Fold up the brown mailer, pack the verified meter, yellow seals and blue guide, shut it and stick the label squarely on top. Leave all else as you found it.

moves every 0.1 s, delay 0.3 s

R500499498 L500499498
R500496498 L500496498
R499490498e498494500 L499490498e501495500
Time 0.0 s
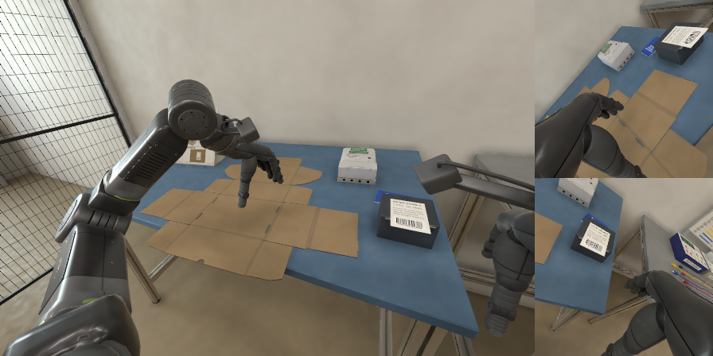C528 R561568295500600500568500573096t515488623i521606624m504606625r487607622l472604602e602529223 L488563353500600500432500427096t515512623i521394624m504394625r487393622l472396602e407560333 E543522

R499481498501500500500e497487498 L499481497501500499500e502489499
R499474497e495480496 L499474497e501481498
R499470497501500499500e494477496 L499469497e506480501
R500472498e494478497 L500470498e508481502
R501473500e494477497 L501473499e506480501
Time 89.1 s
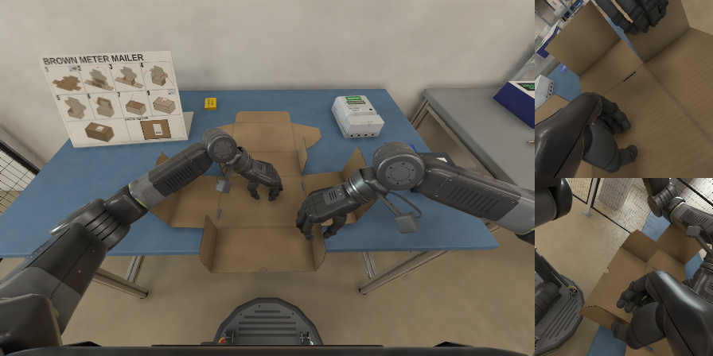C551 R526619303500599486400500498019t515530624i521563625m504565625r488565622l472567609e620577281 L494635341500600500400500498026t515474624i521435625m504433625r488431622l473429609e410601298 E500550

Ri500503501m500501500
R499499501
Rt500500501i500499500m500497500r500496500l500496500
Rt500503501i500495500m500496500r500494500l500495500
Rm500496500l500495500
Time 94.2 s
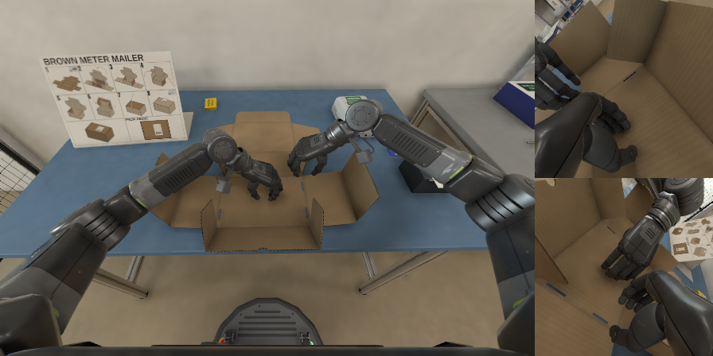C551 R525621355500600510400500498034t515522624i521571625m504571625r488572622l472574609e602581299 L494635341500600500400500498026t515474624i521435625m504433625r488431622l473429609e410601298 E500550

R499500539509500500500
R500501538508500500500
R499501538508500500500
R499501529506500500500
R499500515504500500500
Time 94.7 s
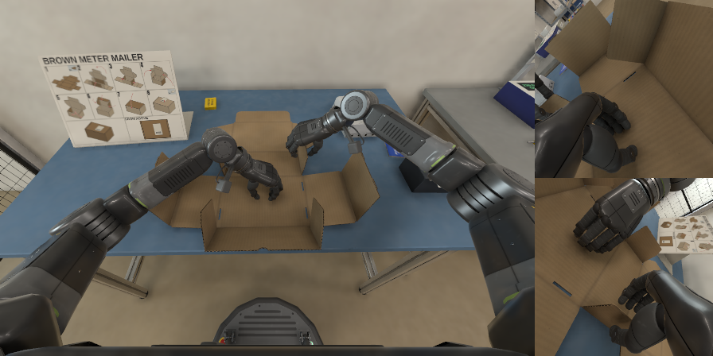C551 R525621375499596528400500498034t515522624i521571625m504571625r488572622l472574609e596580304 L494634340500600500400500498026t515474624i521435625m504433625r488431622l473429609e410601298 E500550

R500500504
hold
hold
hold
hold
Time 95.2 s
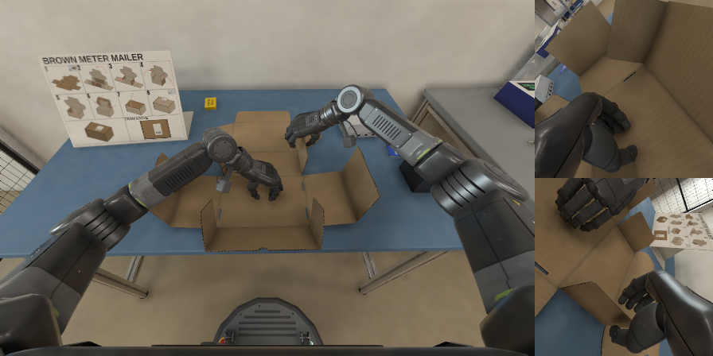C551 R525621384499594534400500498034t515522624i521571625m504571625r488572622l472574609e590580307 L494634340500600500400500498026t515474624i521434625m504432625r488431622l473429609e410601298 E500550

hold
R500500500
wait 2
Ri500501500r500499500
Rt500504500i500496500m500495500r500495500l500495500
Ri500496500
Rr500495500l500495500
Rt500503500i500497500m500495500r500495500l500495500
Rt500503500i500497500m500495500r500495500l500494500
Ri500497500m500495500r500495500l500494500
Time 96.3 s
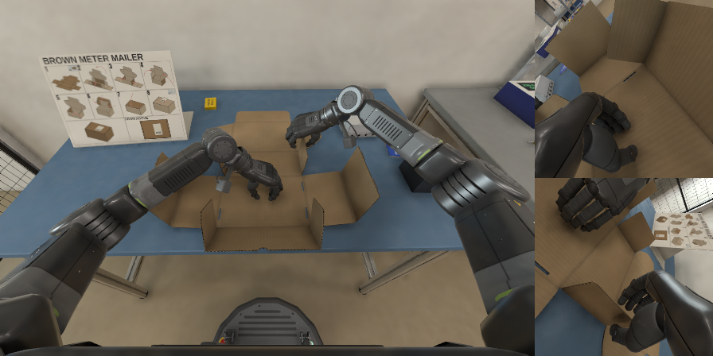C551 R525621384499594534400500498028t515525624i521568625m504568625r488568622l472570609e590580307 L494634340500600500400500498026t515474624i521434625m504432625r488431622l473429609e410601298 E500550

Rt499503500i500497500m500495500r500495500l500494500
Rt499503500i500497500m500495500r500495500l500494500
Rt500504500i500497500m500495500r500494500l500494500
Rt500504500i500496500m500495500r500494500l500494500
Rt500504500m500495500r500494500l500495500
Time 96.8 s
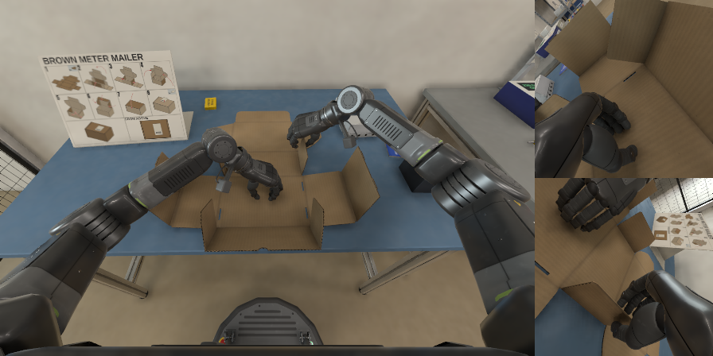C551 R525621384499594534400500498019t515529624i521564625m504561625r488561622l472562609e590580307 L494634340500600500400500498026t515474624i521434625m504432625r488431622l473429609e410601298 E500550

Rt500504500i500496500m500495500r500495500
Rt500504500i500496500m500496500
Rt500504500i500496500
Rt500499500i500496500
Rt500499500i500496500
